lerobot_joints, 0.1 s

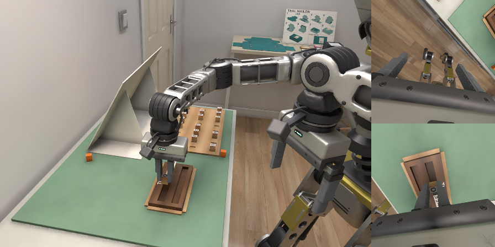R joints 82 23 -82 67 -99 92 -16, 550 -135 72, 0 0 -100, 87 -50 0, 17. L joints 109 40 -86 110 -70 100 -108, 381 135 237, 0 0 -100, 0 -100 0, 110. Torso joints 417. Base. Camera 703 431 570, -30 -82 -49, -95 32 3
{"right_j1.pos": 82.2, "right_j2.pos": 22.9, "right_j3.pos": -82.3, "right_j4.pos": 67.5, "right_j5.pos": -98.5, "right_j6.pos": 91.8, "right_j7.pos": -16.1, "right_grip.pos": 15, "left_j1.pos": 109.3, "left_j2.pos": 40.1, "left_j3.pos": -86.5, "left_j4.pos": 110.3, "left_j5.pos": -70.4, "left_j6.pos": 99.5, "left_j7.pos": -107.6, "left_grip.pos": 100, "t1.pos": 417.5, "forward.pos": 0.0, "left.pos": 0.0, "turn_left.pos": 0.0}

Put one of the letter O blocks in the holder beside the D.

{"right_j1.pos": 81.6, "right_j2.pos": 23.0, "right_j3.pos": -82.5, "right_j4.pos": 67.4, "right_j5.pos": -98.8, "right_j6.pos": 91.2, "right_j7.pos": -16.2, "right_grip.pos": 0, "left_j1.pos": 109.3, "left_j2.pos": 40.1, "left_j3.pos": -86.5, "left_j4.pos": 110.3, "left_j5.pos": -70.4, "left_j6.pos": 99.5, "left_j7.pos": -107.6, "left_grip.pos": 100, "t1.pos": 417.4, "forward.pos": -0.1, "left.pos": 0.0, "turn_left.pos": 0.0}
